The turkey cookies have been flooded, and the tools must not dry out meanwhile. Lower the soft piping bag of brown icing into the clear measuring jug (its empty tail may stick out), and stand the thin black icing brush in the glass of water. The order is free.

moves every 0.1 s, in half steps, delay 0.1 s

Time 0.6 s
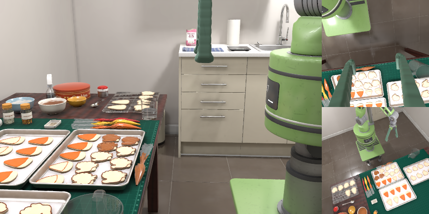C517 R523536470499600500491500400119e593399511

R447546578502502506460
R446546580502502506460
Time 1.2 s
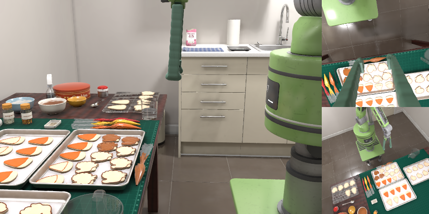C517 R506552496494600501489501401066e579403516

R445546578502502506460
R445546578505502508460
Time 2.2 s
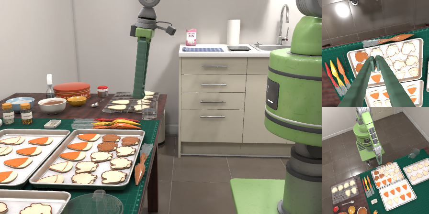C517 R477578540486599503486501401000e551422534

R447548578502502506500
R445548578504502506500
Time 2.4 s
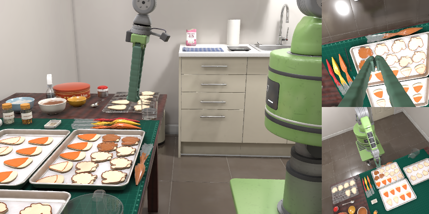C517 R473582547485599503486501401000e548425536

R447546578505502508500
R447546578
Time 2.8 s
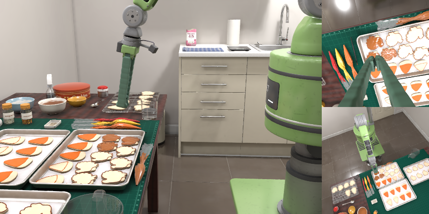C517 R459594566481598504484502401000e538441549

R447548578505504508500
R447546578505502508500
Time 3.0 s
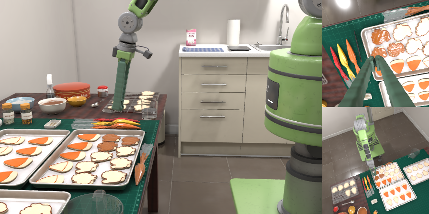C517 R455598573480598506483502402000e536445551

R449544576
R451542570502502506500
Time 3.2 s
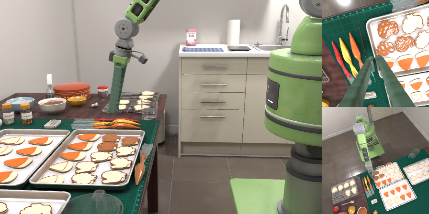C517 R450603582479598507483503402000e534452556

R460534557502502506500
R473524540
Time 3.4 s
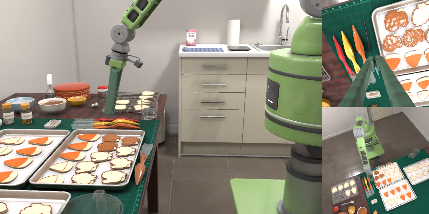C517 R445608589478597507482503402000e531461560

R483514521504500504500
hold
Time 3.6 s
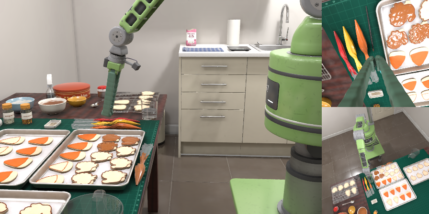C517 R442610593477597508482504402000e530467563

R498500500
hold
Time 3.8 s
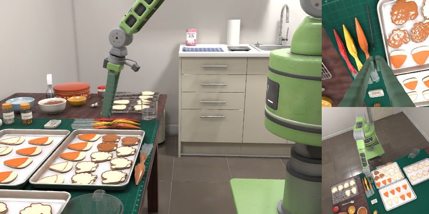C517 R442610593476597509482504402000e530467562

hold
R500508498
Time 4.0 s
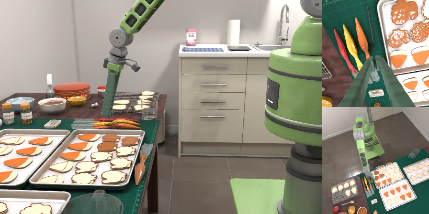C517 R442610593476597509482504402000e530466562

R500520500
R502538502
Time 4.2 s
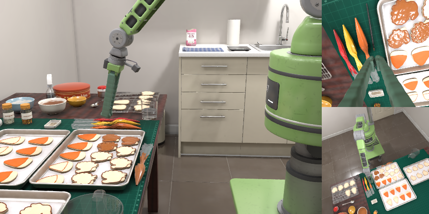C517 R442611593476597509482504402000e530467562

R502554502
R502556500
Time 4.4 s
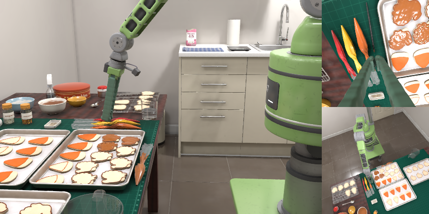C517 R442616594476597509482504402000e529470563

R500546500
R500532500
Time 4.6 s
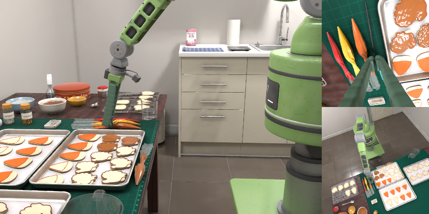C517 R442622594476597509482504402000e528475563

R500524500
R510516499
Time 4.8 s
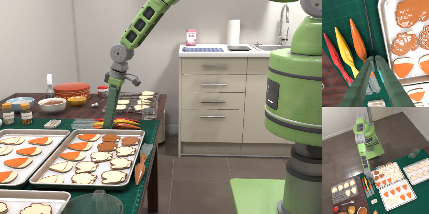C517 R442625594476597509482504402000e528478563

R526506496
R547504491
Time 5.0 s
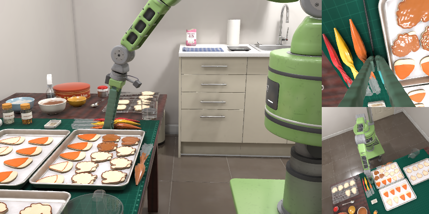C517 R444627593476597509482504402000e528477564

R561502490
R567502489
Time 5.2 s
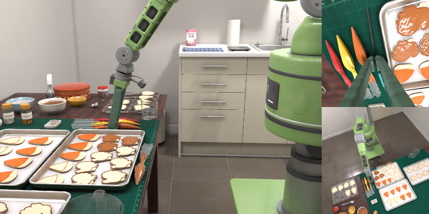C517 R450626592475597509482505402000e529472564

R571504489
R571504489
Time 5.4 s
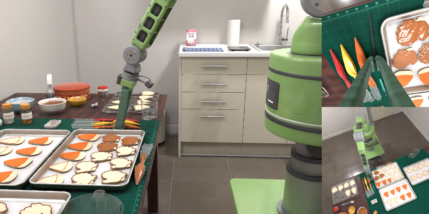C517 R456626591475596509482504402000e530470564

R569504489
R572506491
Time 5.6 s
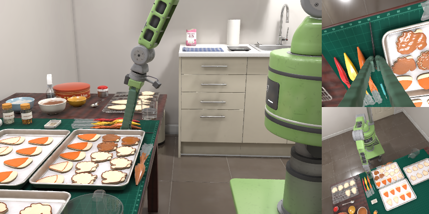C517 R463626590475596509482504402000e531465564

R574506493
R572506493502500498500
